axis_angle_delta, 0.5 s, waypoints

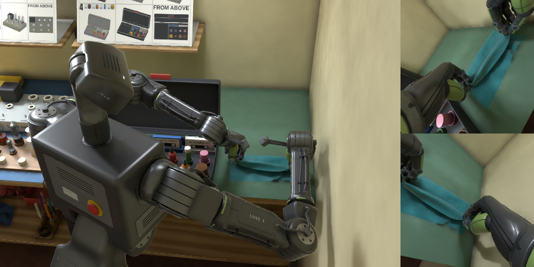R 542 -278 870, 1 0 -100, 93 37 1, 0, tips 16 46 121, 20 57 125, 4 54 124, -13 52 122, -28 54 109. L 483 -102 858, -1 0 -100, -100 3 1, 0, tips 17 -44 122, 22 -58 125, 4 -53 124, -12 -53 122, -28 -54 109. Base. Camera -543 -721 1953, 62 46 -63, 57 -82 -4

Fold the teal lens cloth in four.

right position: -0.3 -0.1 -0.7; thumb: 0.1 1.1 -0.5; index: 0.0 -1.0 -0.4; middle: 0.1 -0.1 -0.1; ring: 0.0 0.0 0.0; little: 0.0 0.0 0.0
left position: -0.2 -0.1 -0.4; rotation: -0.04 0.25 0.97 0.3; thumb: 0.0 -1.3 -0.6; index: -0.1 1.0 -0.4; middle: 0.0 0.2 -0.1; ring: 0.0 -0.1 0.0; little: 0.0 -0.1 0.0
base: 0.0 0.0 0.0
